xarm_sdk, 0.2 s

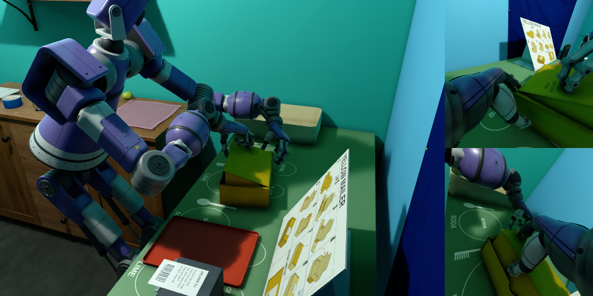R 446 120 871, 13 10 -99, 75 64 16, 69, tips 15 5 124, 23 91 125, 6 89 125, -10 40 66. L 550 190 813, -30 -58 -76, -80 58 -13, 71, tips 15 -4 125, 24 -90 125, 7 -90 125, -10 -40 66. Base. Camera 679 -955 1461, -23 85 -47, 97 25 -2
right.set_servo_cartesian([445.7, 120.4, 870.8, 170.6, 0.2, 130.3])
right.set_gripper_position(613)
right.move_thumb(14.8, 5.4, 124.0)
right.move_index(23.4, 90.7, 125.2)
right.move_middle(6.1, 88.7, 124.7)
right.move_ring(-10.1, 39.8, 66.2)
left.set_servo_cartesian([550.1, 189.9, 813.2, -169.9, -39.9, -132.3])
left.set_gripper_position(625)
left.move_thumb(15.1, -4.2, 124.7)
left.move_index(24.2, -89.8, 125.4)
left.move_middle(6.5, -89.8, 125.4)
left.move_ring(-9.9, -40.3, 65.8)
base.move(0.0, 0.0, 0.0)

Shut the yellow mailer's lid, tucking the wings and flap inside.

right.set_servo_cartesian([440.5, 120.8, 866.6, 178.2, 0.1, 129.8])
right.set_gripper_position(564)
right.move_thumb(13.5, 7.7, 123.7)
right.move_index(24.2, 85.0, 125.3)
right.move_middle(6.1, 88.8, 124.7)
right.move_ring(-10.1, 39.7, 66.2)
left.set_servo_cartesian([553.8, 192.5, 814.2, -169.9, -39.9, -132.1])
left.set_gripper_position(623)
left.move_thumb(15.2, -4.2, 124.7)
left.move_ring(-9.9, -40.3, 65.9)
